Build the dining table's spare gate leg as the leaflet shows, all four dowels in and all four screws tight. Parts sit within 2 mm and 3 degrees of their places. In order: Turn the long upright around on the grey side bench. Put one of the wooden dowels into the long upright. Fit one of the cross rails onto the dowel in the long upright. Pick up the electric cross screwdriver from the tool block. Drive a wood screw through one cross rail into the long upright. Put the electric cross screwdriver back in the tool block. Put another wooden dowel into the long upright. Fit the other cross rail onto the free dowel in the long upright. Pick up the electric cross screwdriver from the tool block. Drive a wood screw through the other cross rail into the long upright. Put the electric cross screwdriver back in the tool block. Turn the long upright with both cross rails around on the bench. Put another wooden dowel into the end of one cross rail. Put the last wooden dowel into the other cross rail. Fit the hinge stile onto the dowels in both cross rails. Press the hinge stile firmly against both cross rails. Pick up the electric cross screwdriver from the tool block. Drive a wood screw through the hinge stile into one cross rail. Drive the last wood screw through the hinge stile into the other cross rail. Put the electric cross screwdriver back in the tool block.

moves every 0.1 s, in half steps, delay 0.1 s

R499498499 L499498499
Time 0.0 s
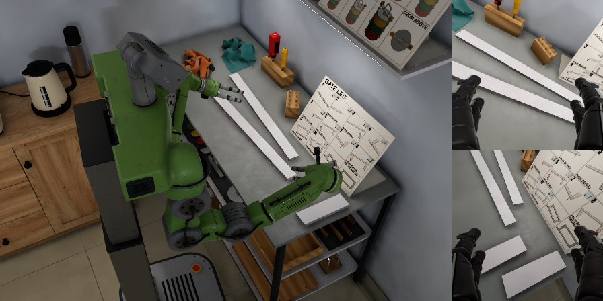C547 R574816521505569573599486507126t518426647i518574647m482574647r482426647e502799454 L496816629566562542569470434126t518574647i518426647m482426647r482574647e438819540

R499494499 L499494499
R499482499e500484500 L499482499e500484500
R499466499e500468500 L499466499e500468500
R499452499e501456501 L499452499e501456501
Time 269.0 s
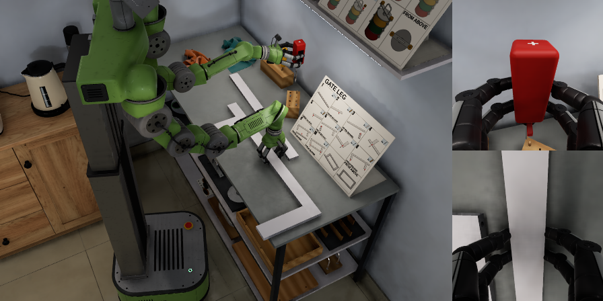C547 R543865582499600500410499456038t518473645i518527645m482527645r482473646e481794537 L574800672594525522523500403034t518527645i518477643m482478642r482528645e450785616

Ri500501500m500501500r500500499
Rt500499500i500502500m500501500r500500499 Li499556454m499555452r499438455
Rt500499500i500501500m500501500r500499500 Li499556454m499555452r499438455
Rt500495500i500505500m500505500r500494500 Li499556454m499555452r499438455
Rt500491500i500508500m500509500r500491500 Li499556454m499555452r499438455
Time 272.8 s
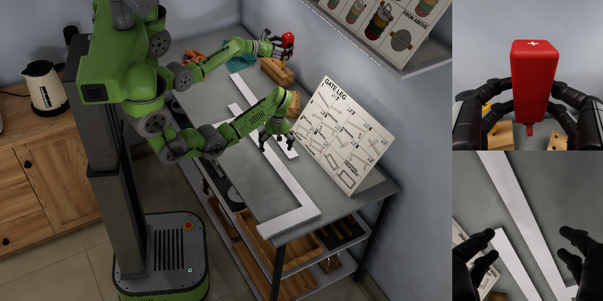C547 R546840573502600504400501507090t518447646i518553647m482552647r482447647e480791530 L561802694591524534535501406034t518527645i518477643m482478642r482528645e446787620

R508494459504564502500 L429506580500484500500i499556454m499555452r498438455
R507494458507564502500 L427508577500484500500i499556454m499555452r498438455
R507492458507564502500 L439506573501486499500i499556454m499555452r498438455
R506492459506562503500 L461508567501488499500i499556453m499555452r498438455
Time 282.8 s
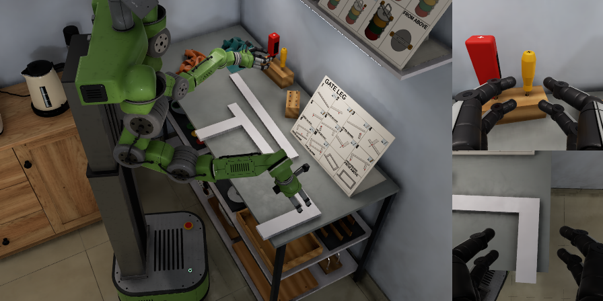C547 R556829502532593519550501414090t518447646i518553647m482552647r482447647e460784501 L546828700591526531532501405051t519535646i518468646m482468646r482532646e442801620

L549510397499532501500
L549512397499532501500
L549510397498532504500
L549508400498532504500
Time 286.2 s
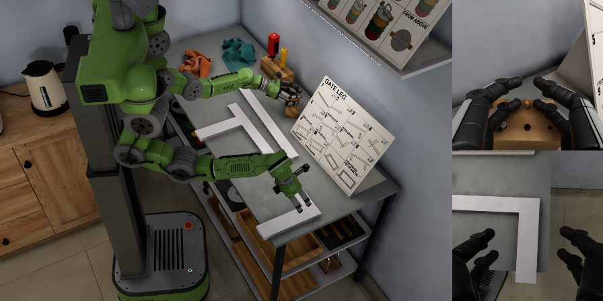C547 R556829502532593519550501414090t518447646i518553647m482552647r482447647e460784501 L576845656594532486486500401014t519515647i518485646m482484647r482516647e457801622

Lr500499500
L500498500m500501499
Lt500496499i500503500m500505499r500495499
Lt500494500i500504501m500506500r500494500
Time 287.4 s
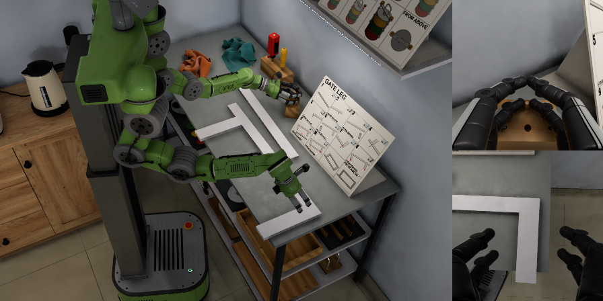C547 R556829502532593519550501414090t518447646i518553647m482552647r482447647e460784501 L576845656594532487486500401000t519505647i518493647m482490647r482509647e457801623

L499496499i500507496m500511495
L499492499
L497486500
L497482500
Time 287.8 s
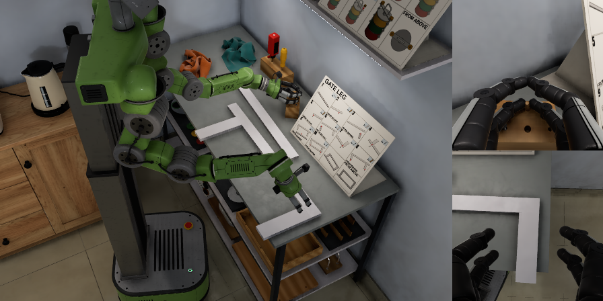C547 R556829502532593519550501414090t518447646i518553647m482552647r482447647e460784501 L576843656594532487486500401000t519505646i518493646m482490647r482509647e457801622

L497478500
L494472500
L487468501
L477464502
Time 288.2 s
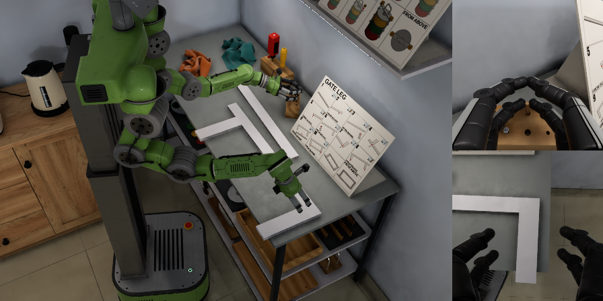C547 R556829502532593519550501414090t518447646i518553647m482552647r482447647e460784501 L575838656594532487486500401000t519505646i518493646m482491647r482509647e455800621

L470462503
L467464503
L473470503e482492492
Re500498500 L484482501e492492497
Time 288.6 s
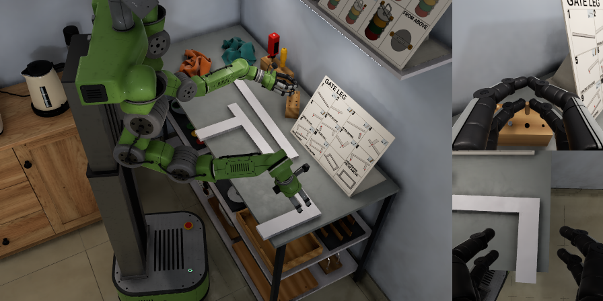C547 R556829502532593519550501414090t518447646i518553647m482552647r482447647e460784501 L569831657594532487486500401000t519505646i518493646m482491647r482509647e450800619

hold
hold
hold
hold
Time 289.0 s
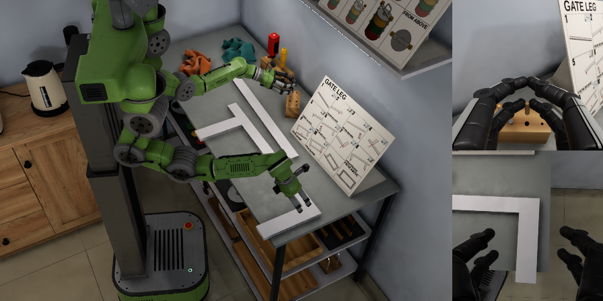C547 R556829502532593519550501414090t518447646i518553647m482552647r482447647e460784501 L569831657594532487486500401000t519505646i518493646m482491647r482509647e449799619

L497498500
hold
B499495502
B498487506
B497477511
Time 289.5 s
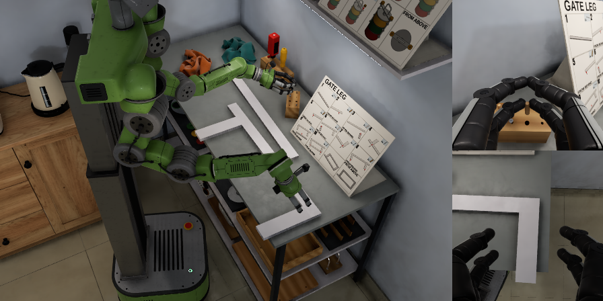C547 R556829501532593519551500414090t518447646i518553647m482552647r482447647e460784499 L568831657594532487486500401000t519505646i518493646m482491647r482509647e449799617

B496468515
B495460519
B494453523
B494447526
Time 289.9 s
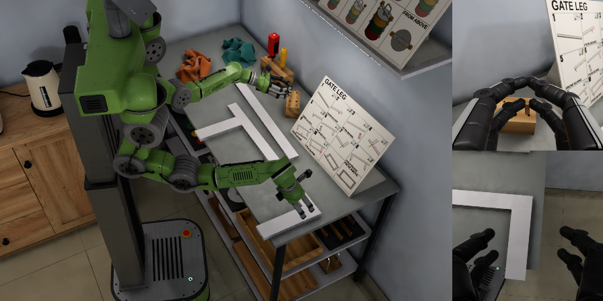C547 R558829492531593521555501417090t518447646i518553647m482552647r482447647e463784485 L562831648595532492492500400000t519505646i518493646m482491647r482509647e445799603

B493441528
B493437530
B492433532
B492431533
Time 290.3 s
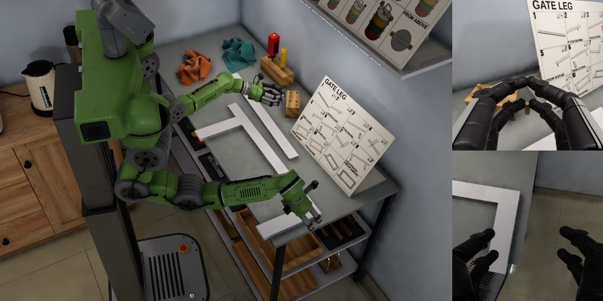C547 R562829481529593523562500421090t518447646i518553647m482552647r482447647e466784470 L554831637595532499499500400000t519505646i518493646m482491647r482509647e441799586

B492430533
B492431533
B492432533
B493435531
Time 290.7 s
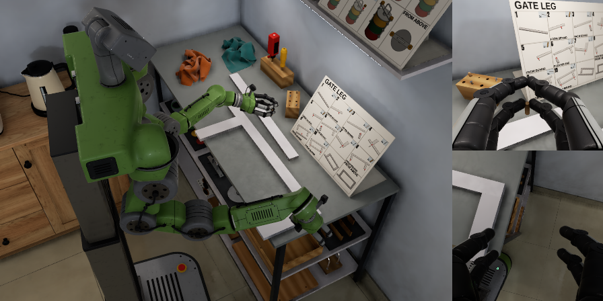C547 R568829464526593527570501428090t518447646i518553647m482552647r482447647e476784441 L544831618594532510510500401000t519505646i518493646m482491647r482509647e437799553

B493439529
B494444527
B494451524
B495457520
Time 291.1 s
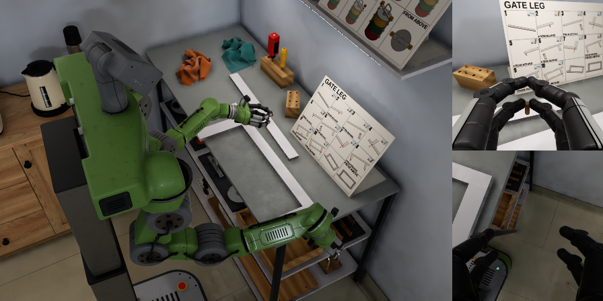C547 R575829453524593529575501434090t518447646i518553647m482552647r482447647e485784422 L538831604593532517518500402000t519505646i518493646m482491647r482509647e437799531

B495466516
B497474513
R497498503500500500500 B498483509
B499492504
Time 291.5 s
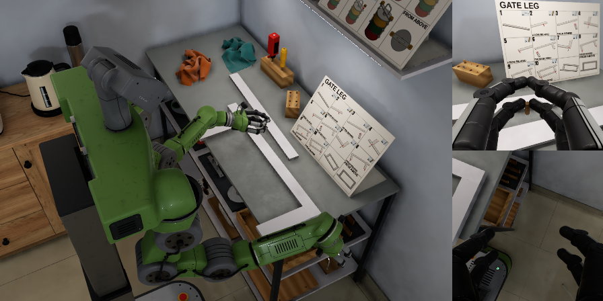C547 R578829447523593530578501437090t518447646i518553647m482552647r482447647e489784413 L535831597592532521522500402000t519505646i518493646m482491647r482509647e437799520

hold
R496496504
hold
hold
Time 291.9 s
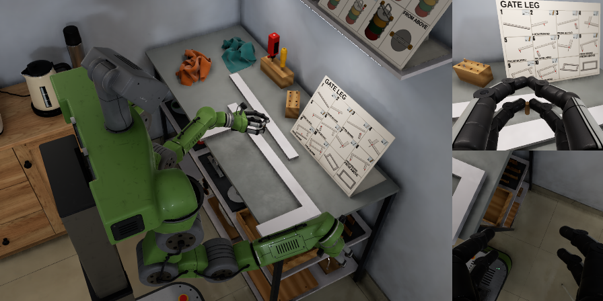C547 R578829448523593530578501437090t518447646i518553647m482552647r482447647e489784413 L535831598592532521522500402000t519505646i518493646m482491647r482509647e437799519

hold
hold
hold
hold
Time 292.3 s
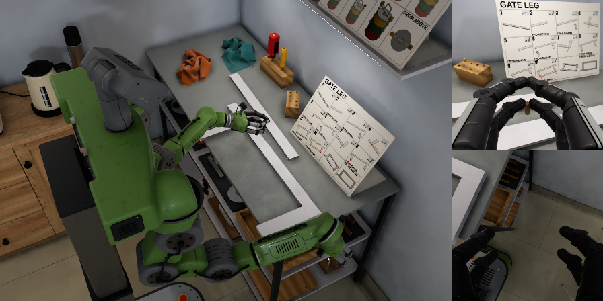C547 R578829448523593530578501437090t518447646i518553647m482552647r482447647e489784413 L535831597592532521522500402000t519505646i518493646m482491647r482509647e437799519

hold
R488506522497506503500 L501500480506508503500
R479516547494512508500 L503502456511518506500
R466528572491516511500 L505504435518530511500
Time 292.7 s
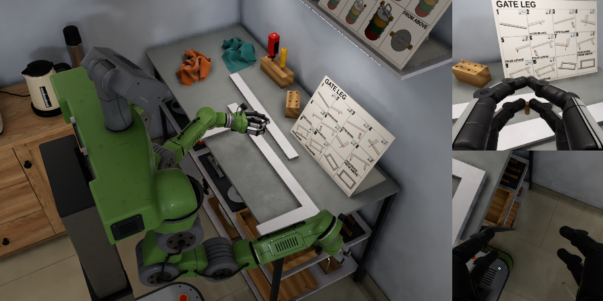C547 R576831452521594527575502434090t518447646i518553647m482552647r482447647e489784414 L535831593593533517516504401000t519505646i518493646m482491647r482509647e436799518

R462532588488520514500 L507504422521536513500
R458536599487522515500 L509506413524540514500
R457536603487524515500 L509506410524542514500
R454538606488524517500 L506506410524542514500
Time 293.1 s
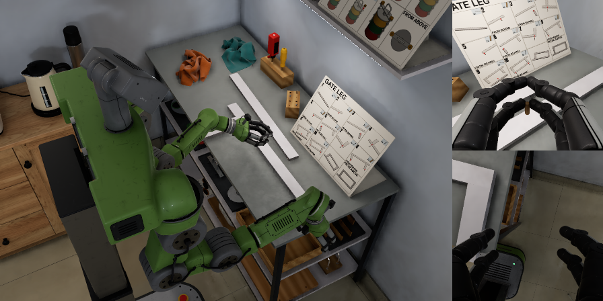C547 R568839472514598514564502423090t518447646i518553647m482552647r482447647e492782423 L537833576591541498489521403000t519505646i518493646m482491647r482509647e436800514

R453538604488524517500 L503506410524542514500
R454536600488522517500 L499506411525542512500
R459534593490522515500 L495506412525544509500
R466528578491518511500 L493504413525544509500
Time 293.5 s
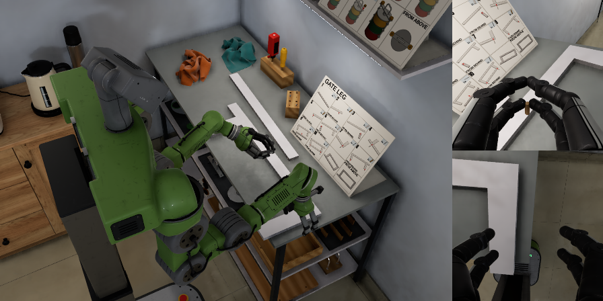C547 R558847493504600503549501413090t518447646i518553647m482552647r482447647e499777438 L537835557584551481459535416000t519505646i518493646m482491647r482509647e435799510

R474520560494514508500 L492506412525544509500
R483508532498508504500 L490506413525542509500
L489504415525542509500
L485506416525544509500m500510496
